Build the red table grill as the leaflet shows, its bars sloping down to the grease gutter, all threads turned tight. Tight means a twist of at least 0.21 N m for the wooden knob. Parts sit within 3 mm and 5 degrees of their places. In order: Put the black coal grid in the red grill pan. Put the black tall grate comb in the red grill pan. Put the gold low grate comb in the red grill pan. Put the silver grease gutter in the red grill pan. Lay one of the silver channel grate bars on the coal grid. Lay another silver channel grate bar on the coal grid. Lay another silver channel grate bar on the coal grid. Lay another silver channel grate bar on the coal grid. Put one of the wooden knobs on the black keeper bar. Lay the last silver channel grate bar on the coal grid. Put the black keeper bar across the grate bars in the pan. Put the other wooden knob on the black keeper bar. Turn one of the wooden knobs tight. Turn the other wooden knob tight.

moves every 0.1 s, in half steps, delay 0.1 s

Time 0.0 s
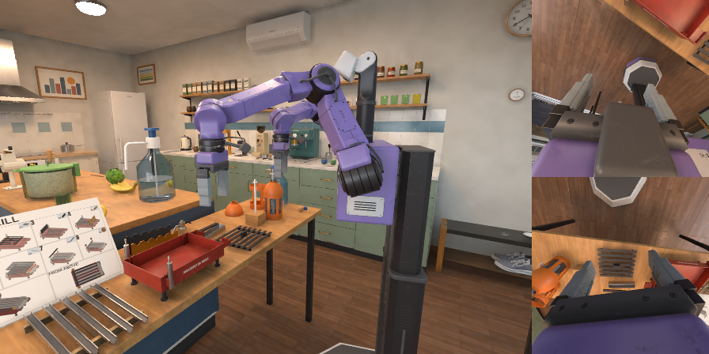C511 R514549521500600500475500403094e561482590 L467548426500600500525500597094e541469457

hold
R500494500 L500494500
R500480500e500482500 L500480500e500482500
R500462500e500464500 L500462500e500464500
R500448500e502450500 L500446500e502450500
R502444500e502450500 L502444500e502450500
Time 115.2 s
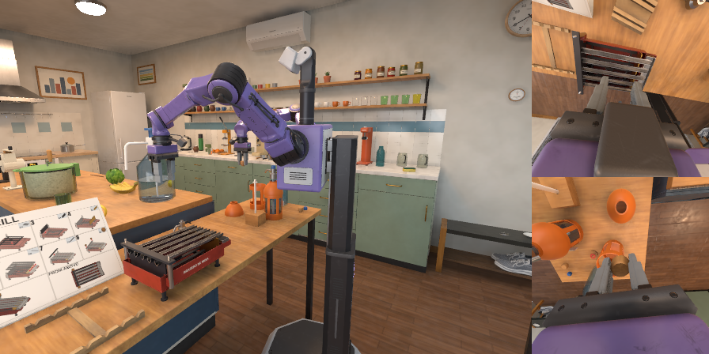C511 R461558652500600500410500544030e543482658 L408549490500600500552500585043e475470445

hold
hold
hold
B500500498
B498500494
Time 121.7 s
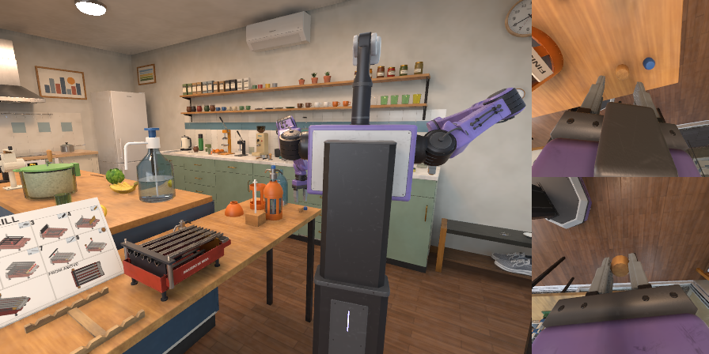C511 R698558575500600500543500590030e705482494 L549614644500600500588500548054e524502588

L503560506
L503566506
L502562504
L500548502
L500528500
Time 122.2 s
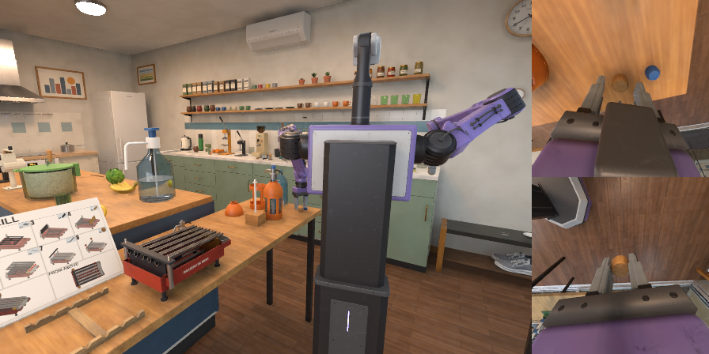C511 R698558575500600500543500590030e705482494 L549628646500600500588500548054e527514590

hold
hold
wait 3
L498498500
hold
hold
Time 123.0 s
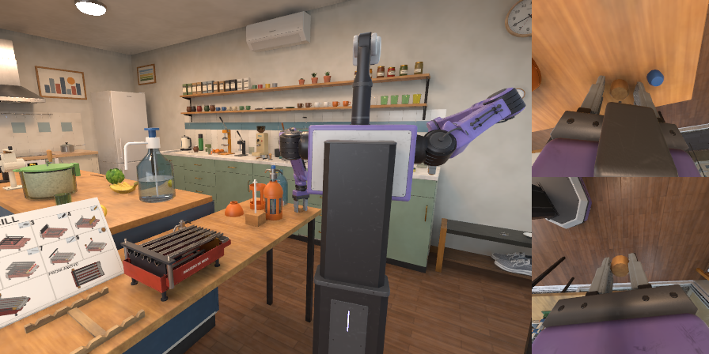C511 R698558575500600500543500590030e705482494 L549629646500600500588500548054e527516590

hold
L500500500500500500460
L500500500500500500460
L500500500500500500460
L500500500500500500470
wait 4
R500478500 L500474500
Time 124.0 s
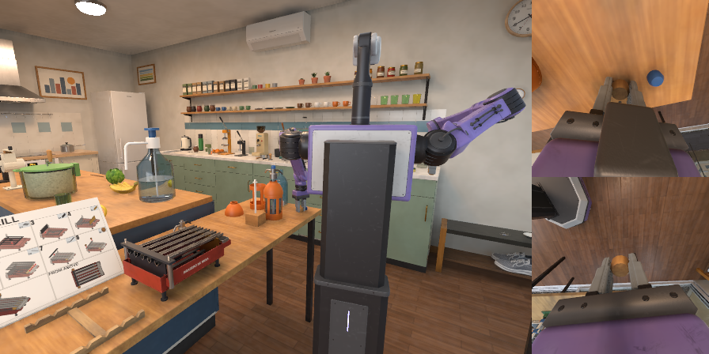C511 R698558575500600500543500590030e705482494 L549629646500600500588500548030e527516590

R500458500 L505446493e487450495
R500446500 L525420471500504500500e491416489
R500450500 L545414442500508500500
R500468500 L565416420500510500500
R502486500 L575424408498512500500
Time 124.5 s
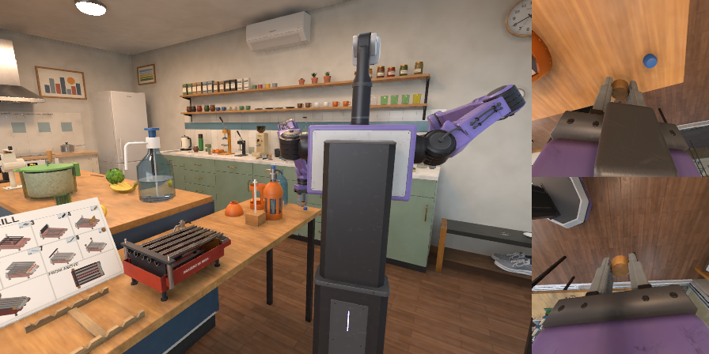C511 R698549575500600500543500590030e703479493 L554615639500600501589499545030e527497587

R502498500 L581432404498512500500
L581434402498512500500
L580434400498512500500e537426455
L580434400498512500500
L581434402498514500500
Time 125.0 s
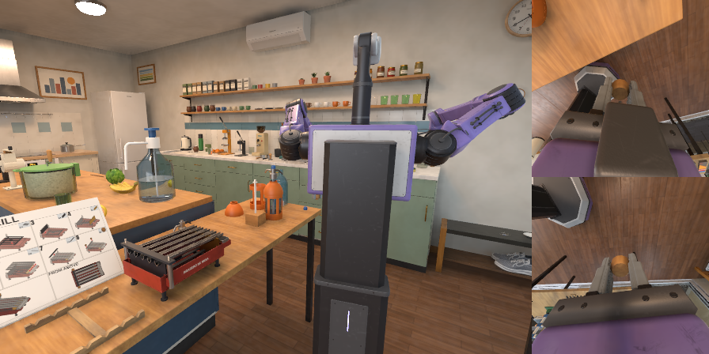C511 R698548576500600500543500590030e703479493 L574597614500600501594500535030e536478576

L581434402498514500500
L581434404498512500500
L575438406498512500500e526454447
L563450422498510500500e517468458
L545462442498508500500e511478471
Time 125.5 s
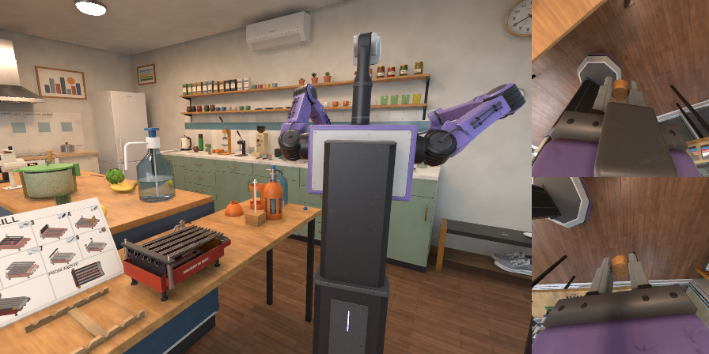C511 R698548575500600500543500590030e703479493 L590584595500600501596500527030e544465563

L526480469
hold
hold
hold
hold
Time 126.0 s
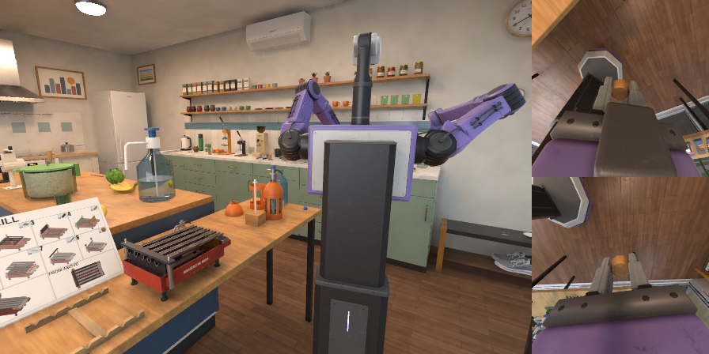C511 R698548576500600500543500590030e703479493 L595580589499600500597501524030e545464561

hold
B500500503
B500500508
B500500514
B500500519
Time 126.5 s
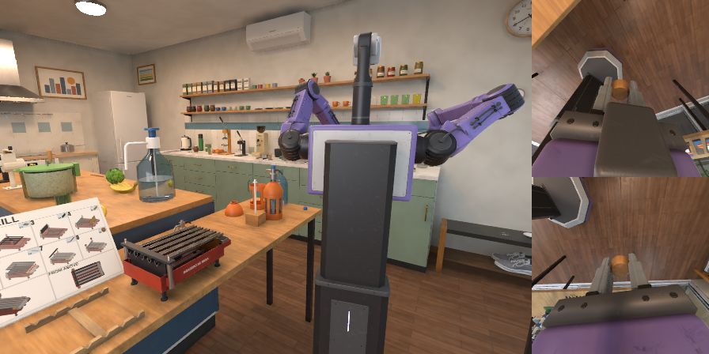C511 R696548578500600500541500591030e703479495 L593580589499600500597501526030e543464561

B500500524
L498498500 B500500530
R498500500 B500500535
B500500540
L498500500 B500500545
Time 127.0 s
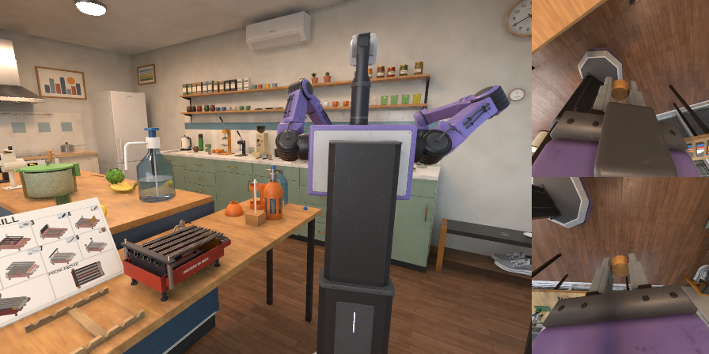C511 R682548592500600500529500596030e700479510 L578580590499600500592501539030e534464556

B500500550
R498498502 B500500555
B500500559
L498500498 B500500562
R498500498 B500500566
